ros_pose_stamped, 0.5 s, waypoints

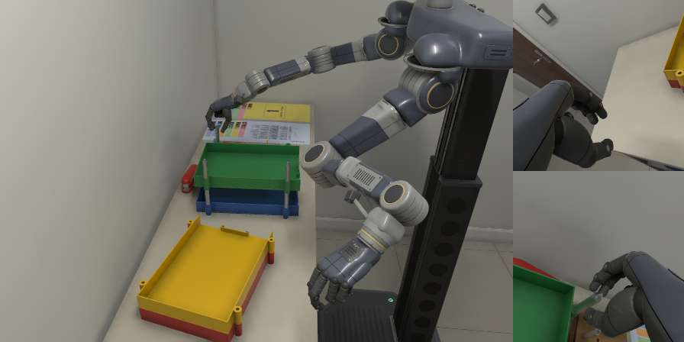R 665 -192 200, 16 -3 -99, 96 -20 16, 23, tips 15 28 124, 24 66 125, 6 66 125, -10 40 59, -22 40 54. L 304 599 222, 14 10 -99, -81 -57 -17, 28, tips 15 -25 124, 24 -68 125, 6 -69 125, -10 -40 66, -22 -39 60. Base. Camera 383 1202 868, 9 -85 -52, -99 -10 0
right_pose: {position: {x: 0.6654, y: -0.1920, z: 0.2004}, orientation: {x: 0.774, y: 0.627, z: 0.052, w: 0.064}}
right_gripper: {position: 0.0226}
right_thumb: {thumb_x: 0.0147, thumb_y: 0.0282, thumb_z: 0.1240}
right_index: {index_x: 0.0239, index_y: 0.0659, index_z: 0.1254}
right_middle: {middle_x: 0.0062, middle_y: 0.0657, middle_z: 0.1249}
right_ring: {ring_x: -0.0097, ring_y: 0.0403, ring_z: 0.0595}
right_little: {little_x: -0.0216, little_y: 0.0398, little_z: 0.0543}
left_pose: {position: {x: 0.3043, y: 0.5991, z: 0.2220}, orientation: {x: -0.884, y: 0.460, z: -0.038, w: 0.077}}
left_gripper: {position: 0.0283}
left_thumb: {thumb_x: 0.0149, thumb_y: -0.0252, thumb_z: 0.1242}
left_index: {index_x: 0.0240, index_y: -0.0684, index_z: 0.1254}
left_middle: {middle_x: 0.0059, middle_y: -0.0687, middle_z: 0.1252}
left_ring: {ring_x: -0.0101, ring_y: -0.0402, ring_z: 0.0657}
left_little: {little_x: -0.0216, little_y: -0.0394, little_z: 0.0596}
base: {forward: 0.0000, left: 0.0000, turn_left: 0.000}

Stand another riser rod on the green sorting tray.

right_pose: {position: {x: 0.6441, y: -0.2334, z: 0.2245}, orientation: {x: 0.729, y: 0.678, z: 0.060, w: 0.066}}
right_gripper: {position: 0.0235}
right_thumb: {thumb_x: 0.0148, thumb_y: 0.0280, thumb_z: 0.1240}
right_index: {index_x: 0.0238, index_y: 0.0663, index_z: 0.1255}
right_middle: {middle_x: 0.0062, middle_y: 0.0668, middle_z: 0.1248}
right_ring: {ring_x: -0.0097, ring_y: 0.0403, ring_z: 0.0641}
right_little: {little_x: -0.0215, little_y: 0.0388, little_z: 0.0583}
left_pose: {position: {x: 0.3045, y: 0.5994, z: 0.2217}, orientation: {x: -0.884, y: 0.459, z: -0.038, w: 0.077}}
left_thumb: {thumb_x: 0.0147, thumb_y: -0.0257, thumb_z: 0.1242}
left_index: {index_x: 0.0240, index_y: -0.0679, index_z: 0.1254}
left_middle: {middle_x: 0.0059, middle_y: -0.0688, middle_z: 0.1252}
left_little: {little_x: -0.0215, little_y: -0.0395, little_z: 0.0594}
base: {forward: -0.0002, left: 0.0000, turn_left: 0.000}
